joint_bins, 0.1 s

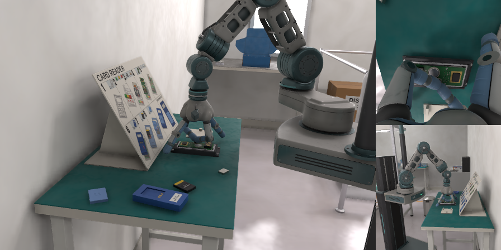R joints 39 -85 28 120 0 32 64, 426 137 14, 0 -1 -100, 95 -32 0, 0, tips 0 -7 127, 119 0 142, 0 8 127, -121 0 141. Torso joints 574. Base. Camera -94 1029 429, 50 -81 -32, -84 -54 3

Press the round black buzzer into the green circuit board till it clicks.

128 129 130 128 128 127 128 1 128 128 128 128 128 128 128 128 128 128 128 128 128 128 128 128
